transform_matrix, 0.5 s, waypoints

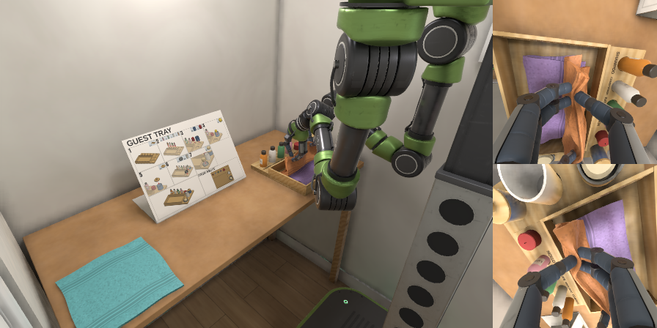R 489 -240 106, 12 0 -99, -95 29 -11, 0, tips 0 -5 141, 12 12 145, -12 11 145. L 474 -87 99, 14 0 -99, 99 0 14, 2, tips 0 8 142, 12 -12 146, -12 -11 145. Base. Camera -172 787 677, 63 -60 -50, -69 -72 -2
right matrix: -0.290 -0.950 0.116 0.489 -0.956 0.292 -0.003 -0.240 -0.031 -0.112 -0.993 0.106; gripper: 0.000; thumb: 0.000 -0.005 0.141; index: 0.012 0.012 0.145; middle: -0.012 0.011 0.145
left matrix: 0.003 0.991 0.137 0.474 1.000 -0.003 0.000 -0.087 0.000 0.137 -0.991 0.099; gripper: 0.002; thumb: 0.000 0.008 0.142; index: 0.012 -0.012 0.146; middle: -0.012 -0.011 0.145
base: 0.000 0.000 0.000

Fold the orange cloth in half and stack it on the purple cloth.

right matrix: -0.289 -0.944 0.159 0.461 -0.956 0.292 -0.002 -0.240 -0.045 -0.153 -0.987 0.081; thumb: 0.000 0.010 0.132; index: 0.012 -0.003 0.138; middle: -0.012 -0.006 0.137
left matrix: 0.002 0.984 0.176 0.453 1.000 -0.003 0.001 -0.088 0.001 0.176 -0.984 0.079; gripper: 0.000; thumb: 0.000 -0.010 0.133; index: 0.012 0.006 0.138; middle: -0.012 0.006 0.137
